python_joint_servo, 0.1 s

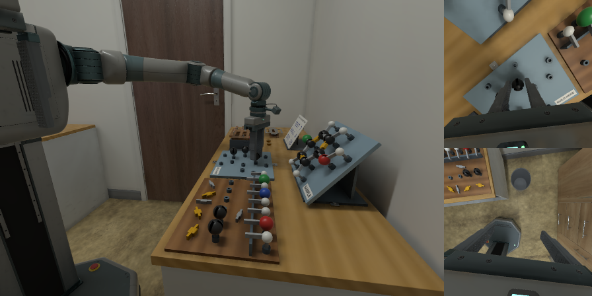R joints 122 41 -103 126 -66 83 -99, 453 -172 288, 0 0 -100, 0 -100 0, 128. L joints 87 64 -101 82 91 -77 3, 607 543 43, -1 -1 -100, -26 -97 1, 39. Torso joints 654. Base. Camera 834 -285 337, -40 87 -29, 91 42 -2
right.servo_j([2.126, 0.723, -1.803, 2.206, -1.154, 1.453, -1.732])
right.gripper.move(0.128)
left.servo_j([1.517, 1.123, -1.757, 1.428, 1.592, -1.339, 0.045])
left.gripper.move(0.039)
torso.move(0.654)
base.move(0.000, 0.000, 0.000)

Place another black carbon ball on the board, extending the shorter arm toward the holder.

left.servo_j([1.549, 1.133, -1.742, 1.444, 1.596, -1.384, 0.049])
